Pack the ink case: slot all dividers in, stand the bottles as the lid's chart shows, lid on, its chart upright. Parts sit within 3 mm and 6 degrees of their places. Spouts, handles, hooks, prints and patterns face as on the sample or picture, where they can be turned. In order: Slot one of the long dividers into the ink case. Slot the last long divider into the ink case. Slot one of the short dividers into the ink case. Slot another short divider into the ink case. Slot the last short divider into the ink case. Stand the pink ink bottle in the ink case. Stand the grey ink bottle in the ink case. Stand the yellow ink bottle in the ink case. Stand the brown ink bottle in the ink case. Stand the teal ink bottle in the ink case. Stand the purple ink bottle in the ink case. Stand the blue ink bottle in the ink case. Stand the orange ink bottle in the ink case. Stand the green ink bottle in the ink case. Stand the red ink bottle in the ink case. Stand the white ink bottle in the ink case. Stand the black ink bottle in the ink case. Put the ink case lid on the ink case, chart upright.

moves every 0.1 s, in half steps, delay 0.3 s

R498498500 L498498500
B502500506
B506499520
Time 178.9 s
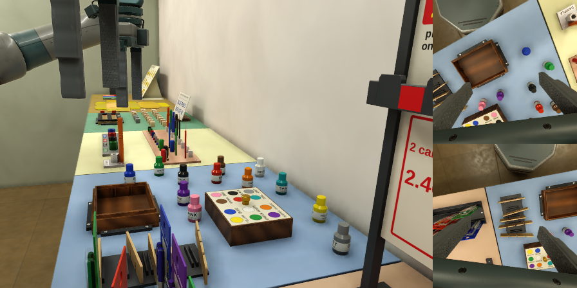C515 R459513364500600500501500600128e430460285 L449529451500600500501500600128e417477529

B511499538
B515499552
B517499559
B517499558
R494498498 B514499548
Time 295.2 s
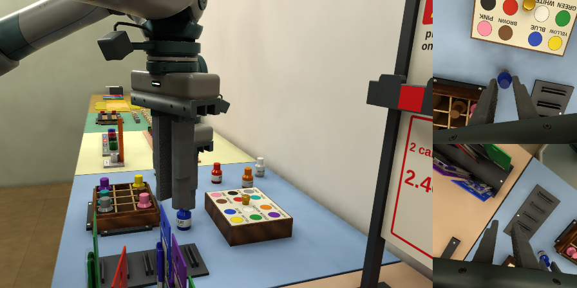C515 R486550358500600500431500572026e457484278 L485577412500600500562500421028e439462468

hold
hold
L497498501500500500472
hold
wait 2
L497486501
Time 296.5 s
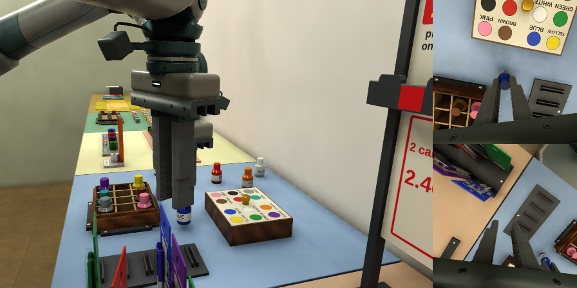C515 R486550358500600500431500572026e457484278 L485573412500600500561500421018e438460468

L412464574500538500500
L406482577499538502500
L403496578501538503500
L415510568501534503500e462492573
L433524555502526501500
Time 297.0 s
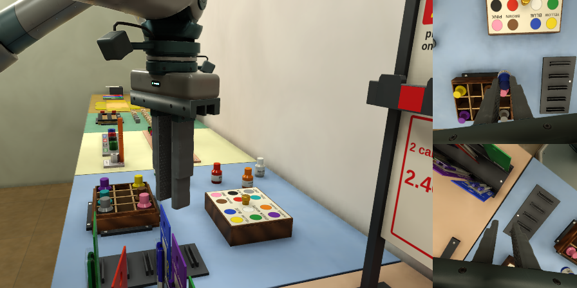C515 R486550358500600500431500572026e457484278 L474557421501600500540500408018e428450482

L455528535500516500500
L475518518500508500500
hold
hold
hold
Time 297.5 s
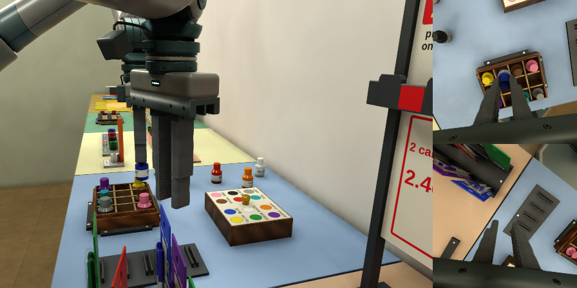C515 R486550358500600500431500572026e457484278 L457560434500600500518500402018e420447497

L500524500
L502550501
L501566503
L499566502500500500500e537548499
L497556501e533554510
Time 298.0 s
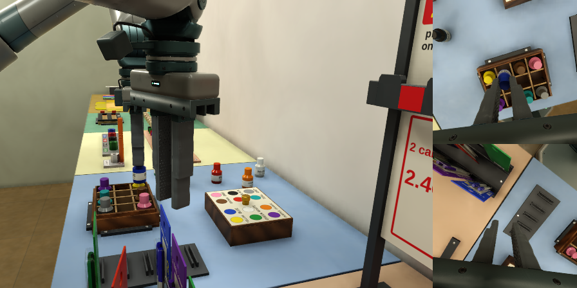C515 R485550358500600500431500572026e457484278 L456563435500600500517500401018e420448497

L497544501e528548512
L497526501
hold
L497502501
hold
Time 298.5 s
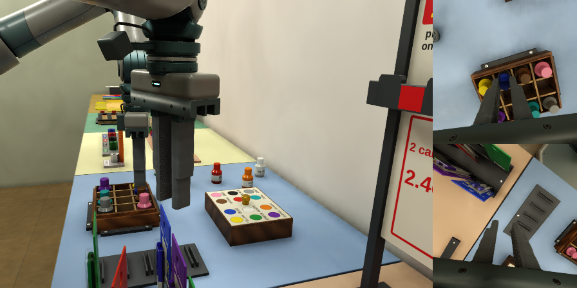C515 R486550358500600500431500572026e457484278 L457576435500600500516500401018e427457497

hold
L497502501500500500510
L497502501500500500507
hold
hold
L497492501
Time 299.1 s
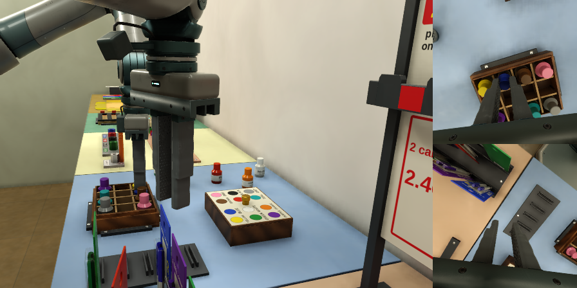C515 R486550358500600500431500572026e457484278 L457576435500600500516500401028e428458498

L497470501
L504448505500506500500
L535448523500526500500
L571462541500550500500
L599482556500574500500
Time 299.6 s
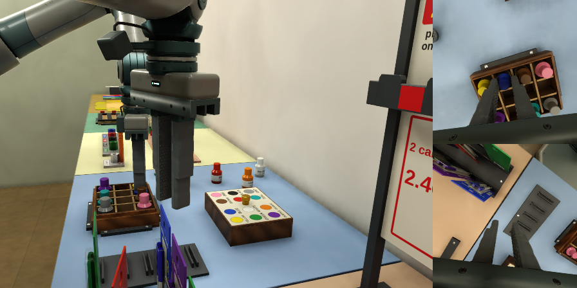C515 R486550358500600500431500572026e457484278 L457575435500600500516500401025e428458498

L613492564500588500500
L617496566500594500500e521570529
L617498566500596500500e525568517
L615498565501598498500e528568508
L617498566501598498500e530568498
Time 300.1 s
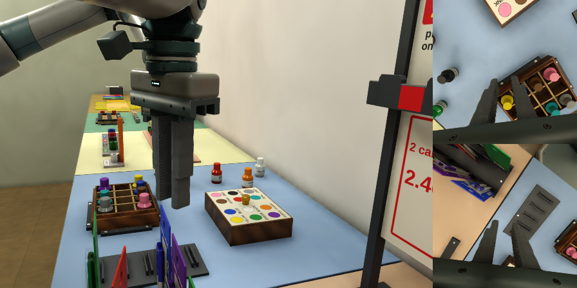C515 R486550358500600500431500572026e457484278 L472568443500600500479500402025e427464506

L617498566499598497500e534564486
L617500566499598497500
L616500563501596498500
L613502561501594498500
L598508554501574498500e545578449
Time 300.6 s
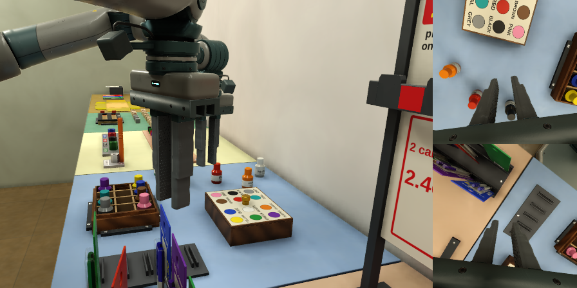C515 R486550358500600500431500572026e457484278 L497568457499600500419499441025e432478508

L579512543501552498500e538572450
L549512528502528496500e527546462
L524506515502514496500e515524476
hold
hold
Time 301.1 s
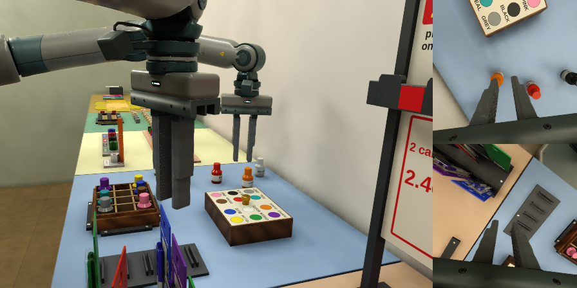C515 R486550358500600500431500572026e457484278 L520569469499600499400499497025e441492499

hold
hold
L498516499500498500503
L498534499
L496546498
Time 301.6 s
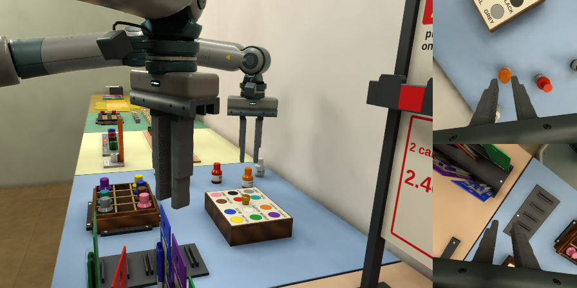C515 R486550358500600500431500572026e457484278 L524570471500600500400500504025e442495497

L497540501
L496526500
hold
hold
hold
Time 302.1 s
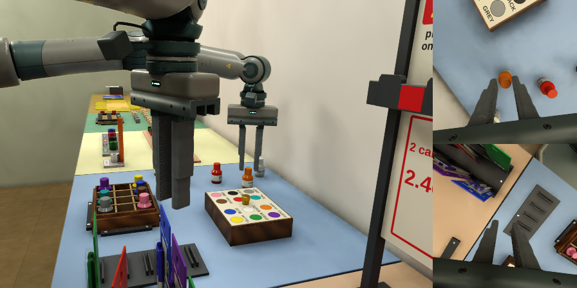C515 R486550358500600500431500572026e457484278 L524576471500600500400500503028e443498497

hold
hold
hold
L496498503
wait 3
L497498501500500500472
hold
hold
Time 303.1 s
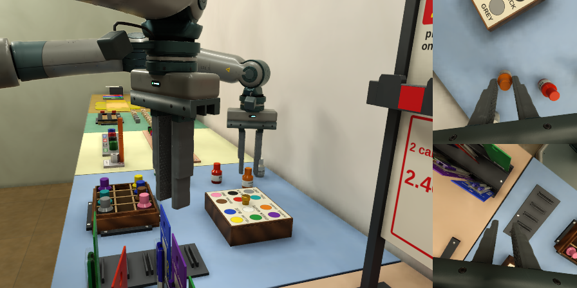C515 R486550358500600500431500572026e457484278 L524578471500600500400500503028e443499497

hold
L497494501
L493472501
L486444497500498500500
L463420485501488498500
L436414471500478500500
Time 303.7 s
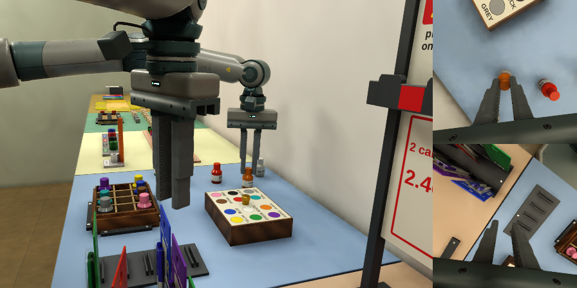C515 R486550358500600500431500572026e457484278 L524578471500600500400500503019e443499497

L409424459500470500500
L393440451497466501500e457434548
L384458446499464502500
L378470443499462502500
L377478442499462502500
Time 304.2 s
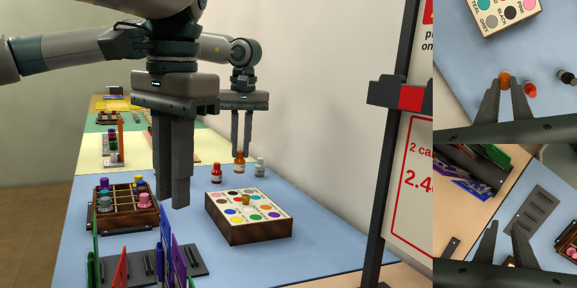C515 R486550358500600500431500572026e457484278 L515564467501600501400501492019e438488504

L376484444499460502500
L375490441499460502500
L375494441499462502500e477464510
L375496441497462501500e478460504
L375498441496462503500e481460497
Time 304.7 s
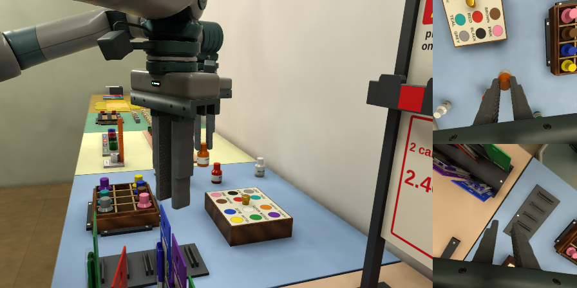C515 R486550358500600500431500572026e457484278 L490557455501600501406501465019e428476512

L375498441498460504500
L375500441499462502500
L375504441499462502500
L378510443499464502500e501464469
L397518451499472502500e508472463
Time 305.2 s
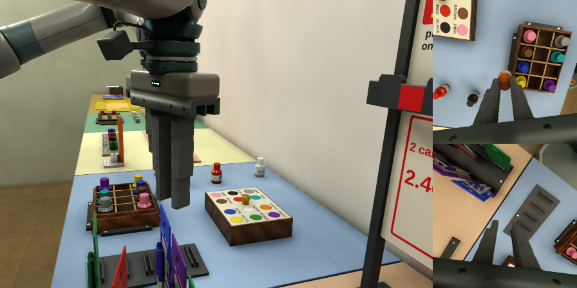C515 R486550358500600500431500572026e457484278 L464556442501600500420501440019e423466514

L421526461499482502500e513486466
L451522477
hold
hold
hold
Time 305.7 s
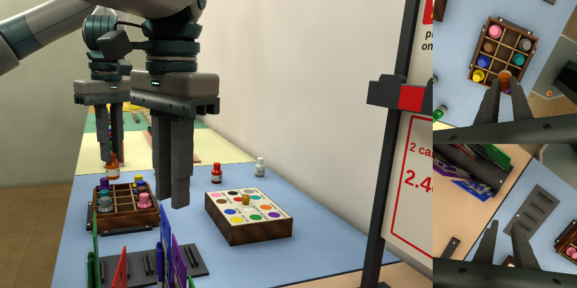C515 R485550358500600500431500572026e457484278 L441559431501600501436501423019e423459507

L497500501
hold
L497514501
L497536501
L497558501500498500500
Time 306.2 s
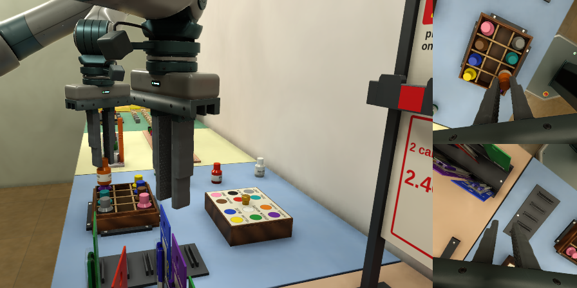C515 R486550358500600500431500572026e457484278 L438561429500600500437500422019e424459506

L498566499
L497562501
L497550501e522530493
L497534501e514520494
hold
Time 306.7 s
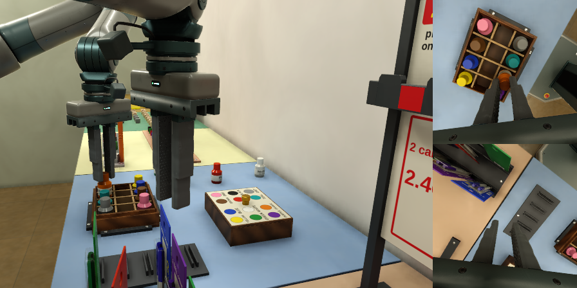C515 R486550358500600500431500572026e457484278 L438571429500600500437500422019e427464504

hold
hold
L499502502500500500510
L499502502500500500507
hold
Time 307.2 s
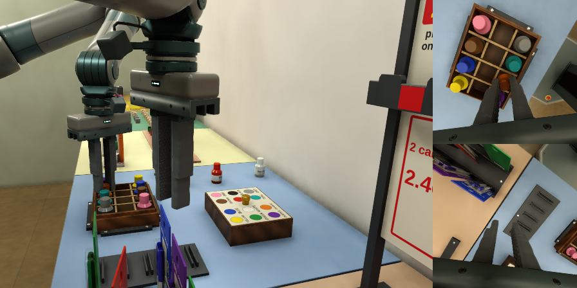C515 R486550358500600500431500572026e457484278 L438576429500600500438500422019e430468503

L497498501
L497492501
L497468501
L500446509498504499500
L511446544498518499500
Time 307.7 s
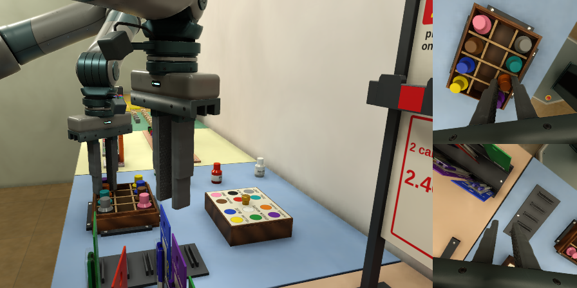C515 R486550358500600500431500572026e457484278 L438577429500600500438500422026e431468503

L524462584500534500500e445502584
L534482617500548500500e436524606
L538492630500554500500e429536610
L539498633500558500500e428544604
L541498634502560501500e429544594
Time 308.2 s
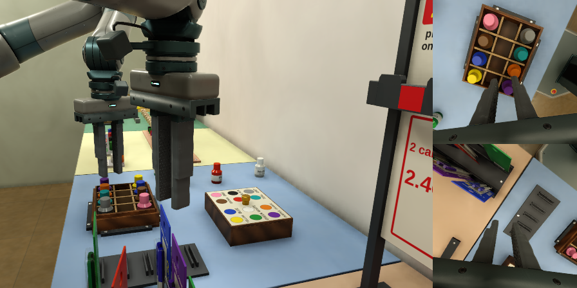C515 R486550358500600500431500572026e457484278 L441568438500600500428500430026e424465511

L541498634503560499500e430542583
L541498634503560499500e433540573
L540500631501560498500e437542564
L539502629500558500500e442538555
L534508612500546500500
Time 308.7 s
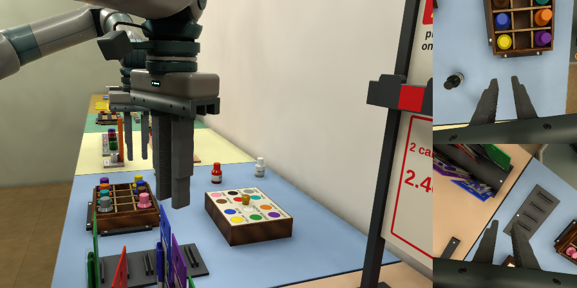C515 R486550358500600500431500572026e457484278 L450568466500600500406500467026e408473533

L527512591503534499500
L516510556
hold
L501500507
hold
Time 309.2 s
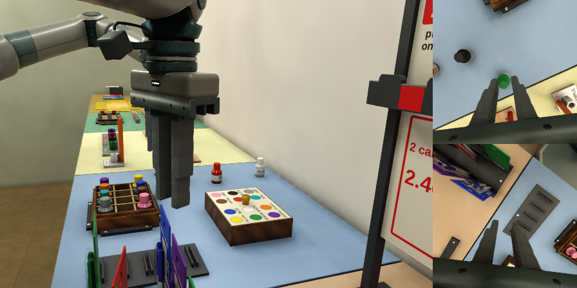C515 R486550359500600500431500572026e457484278 L458569491500600499400500501026e396481545

hold
hold
hold
L499498497
hold
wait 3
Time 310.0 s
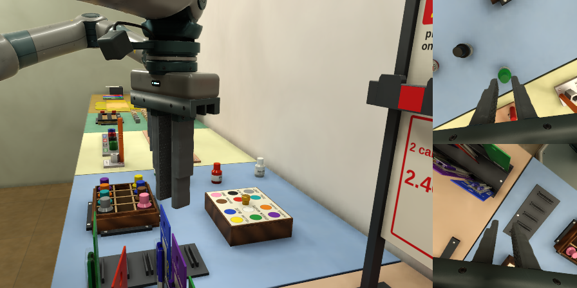C515 R486550359500600500431500572026e457484278 L458570492500600500400500503026e395482546

L498518499500502500503
L499536497
L498546499
L498540499
L498526499
hold
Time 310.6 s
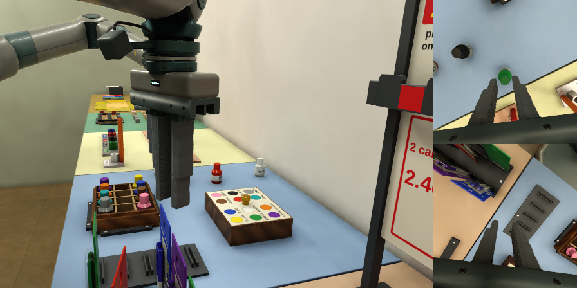C515 R485550359500600500431500572026e457484278 L459572492500600500400500504029e396484546

hold
hold
L498498499500500500471
hold
hold
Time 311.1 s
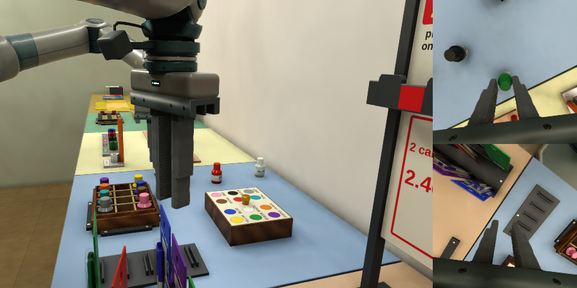C515 R486550359500600500431500572026e457484278 L459578492500600500400500504029e397486546

hold
L497494501
L498474499500498500500e496484498
L497450494500494500500e497472494
L491422477500476500500e498456487
L485408456500456500500e501444480
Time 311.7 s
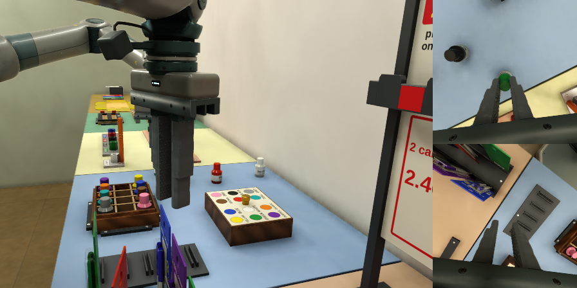C515 R486550359500600500431500572026e457484278 L459578492500600500400500504019e397486546

L479412428500440500500
L472430406500432500500
L469452391500428500500
L465468385500426500500e548444439
L464482382499426502500e554446431
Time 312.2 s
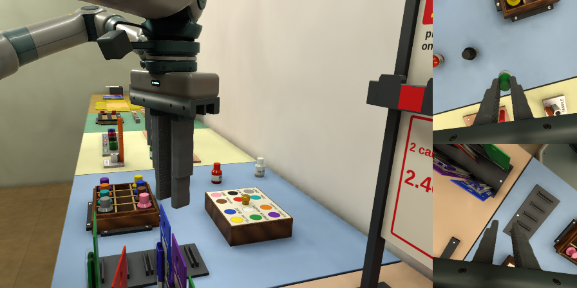C515 R485550359500600500431500572026e457484278 L456562484500600500403500477019e396477543

L465492380497426501500e556446423
L464502380498426499500
L464508384498430499500
L469518403498444499500
L477526427497460501500
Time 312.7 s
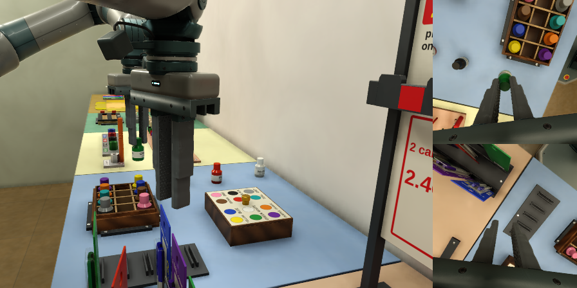C515 R486550358500600500431500572026e457484278 L449557459500600501429500430019e406464530

L486522459
hold
hold
hold
hold
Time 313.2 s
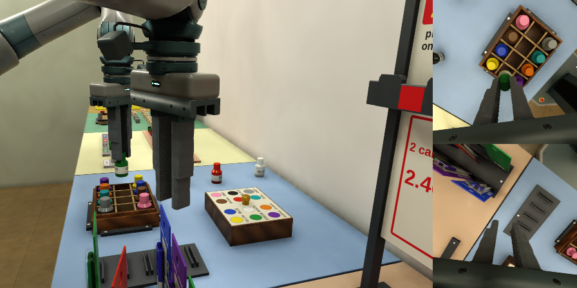C515 R486550358500600500431500572026e457484278 L445561442500600500455500410019e417458514

hold
L499524502
L499548502e523522491
L499566502e531532489
L499566502
L497556501
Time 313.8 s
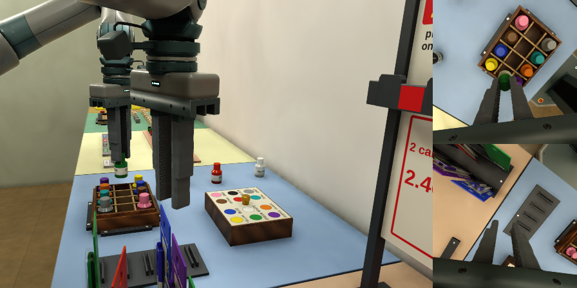C515 R486550358500600500431500572026e457484278 L445562441500600500456500410019e418459514

L496544503
L497526501501500498500
hold
hold
L497500501
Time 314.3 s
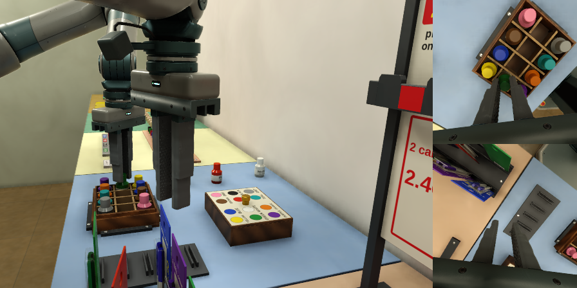C515 R486550358500600500431500572026e457484278 L445575442500600500456499410019e423465513

hold
hold
L497500501500500500510
L497500501500500500507
hold
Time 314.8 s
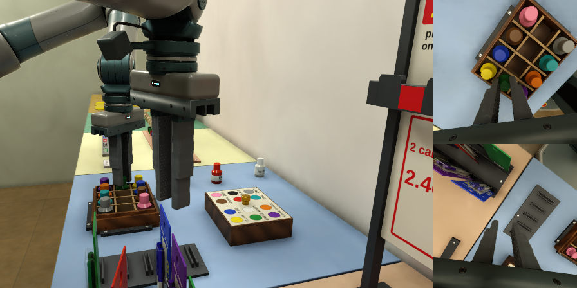C515 R486550358500600500431500572026e457484278 L445576442500600500456500410019e424466512

hold
L497482501
L497454501
L519442516500514500500
L557452541500538500500
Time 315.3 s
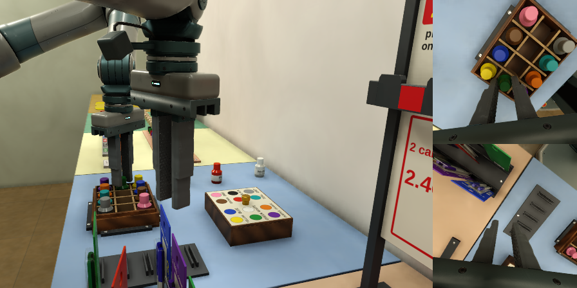C515 R486550358500600500431500572026e457484278 L445576442500600500456500410026e424466512

L592474566499560502500e483532545
L610490578499574502500e493550544
L618496582500580500500e500552534
L616498581501584498500e507554526
L616498581499584497500e512550515
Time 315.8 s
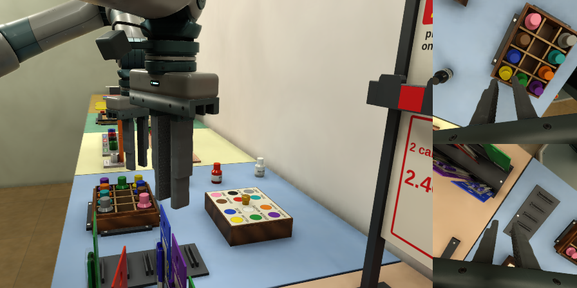C515 R485550358500600500431500572026e457484278 L455568448500600500436500423026e420466517

L616498581499586497500
L618500582501586498500
L618502582501586498500
L610504575501574498500
L595510565501558498500
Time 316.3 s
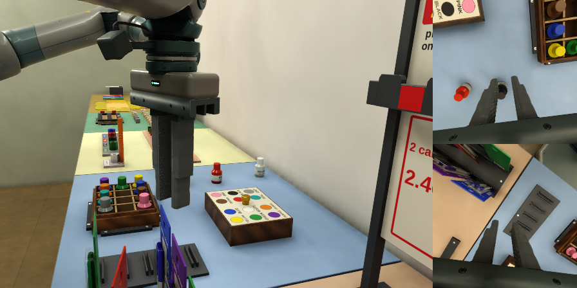C515 R486550358500600500431500572026e457484278 L481567466499600499403499474026e421476523

L566512546502536496500
L537508524502518496500
L513502509
hold
hold
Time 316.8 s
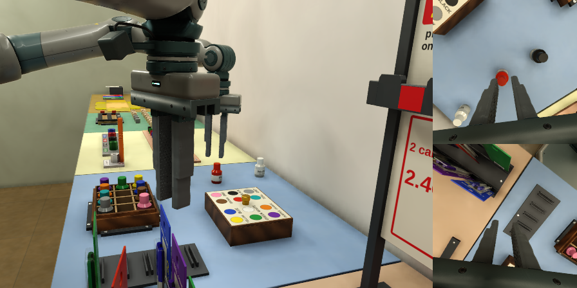C515 R486550359500600500431500572026e457484278 L501569480499600499402499519026e427487520

hold
L498518499500500500503
L497536496500502500500e511518492
L497546496e511520492
L499540497e510522494
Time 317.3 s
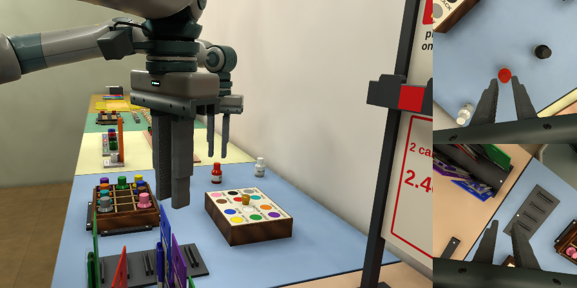C515 R486550358500600500431500572026e457484278 L502570480500600500402500520027e427487520

L498526499e510518494
hold
hold
hold
hold
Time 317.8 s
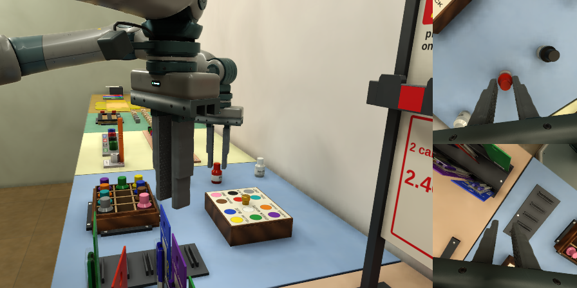C515 R486550358500600500431500572026e457484278 L502578480500600500402500521029e429491519

hold
hold
L496498503
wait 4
L497498501500500500471
hold
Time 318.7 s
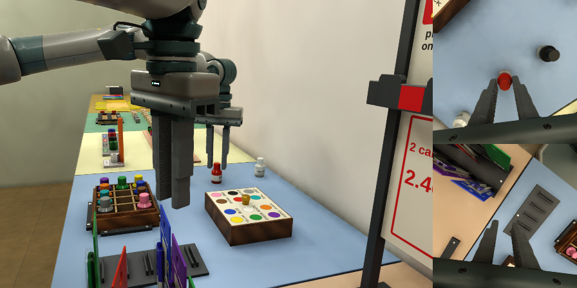C515 R486550358500600500431500572026e457484278 L502578480500600500402500521029e428491519

hold
hold
L496484498
L496458498500498500500
L489430487500494500500
L472408472500484500500
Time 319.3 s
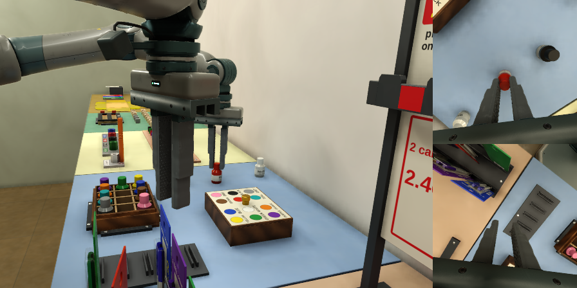C515 R486550358500600500431500572026e457484278 L502578480500600500402500521018e428491519

L453406451500476500500
L436416433500468500500
L423436419500466500500e483438489
L416452411499464502500
L413466407499464502500
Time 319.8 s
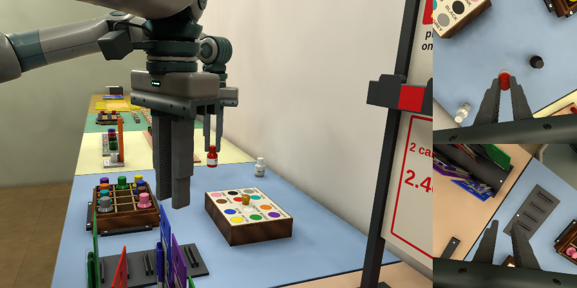C515 R486550359500600500431500572026e457484278 L497562474500600500401500511018e426483520

L410478404499464502500
L410486404499464502500
L409492403499464502500e504460466
L409496403497464501500e506458458
L409498403498464499500
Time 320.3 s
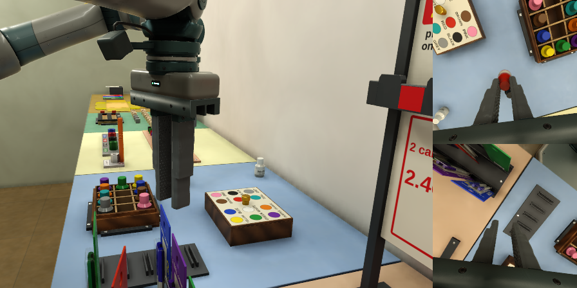C515 R486550358500600500431500572026e457484278 L480554455500600501401500485018e423470517

L409506405500464500500
L409512405499464502500
L422526416499470502500
L438538436497478501500
L461540462e520502465
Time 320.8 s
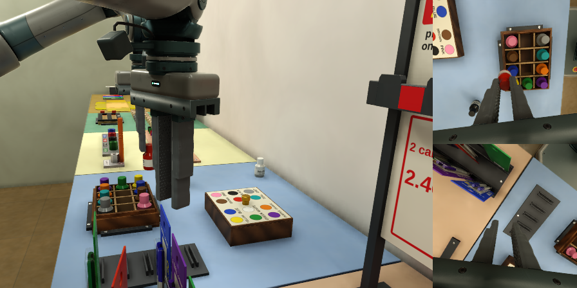C515 R486550358500600500431500572026e457484278 L460554434501600501409501459018e424460507

L480526483497494501500e514506482
L491510495
hold
hold
hold
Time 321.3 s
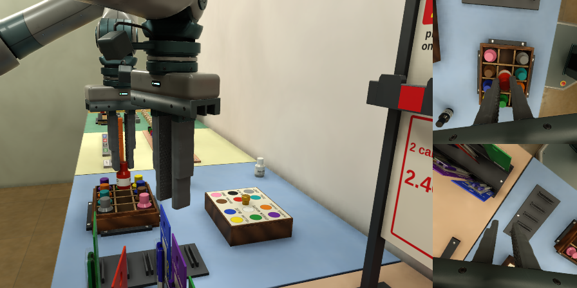C515 R486550358500600500431500572026e457484278 L451561423500600500415500448018e428458497

L499524502
L498548504
L498566504
L499566502
L497556501
L497544501
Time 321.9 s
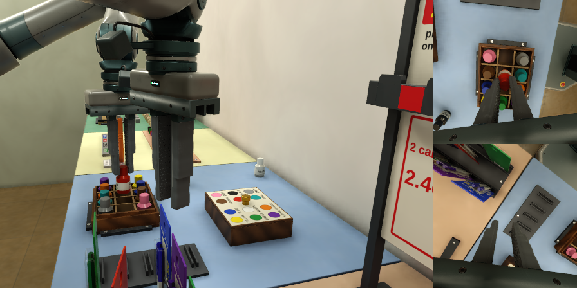C515 R485550358500600500431500572026e457484278 L450564423500600500415500447018e429460497

L497524501
hold
L497502501
hold
hold
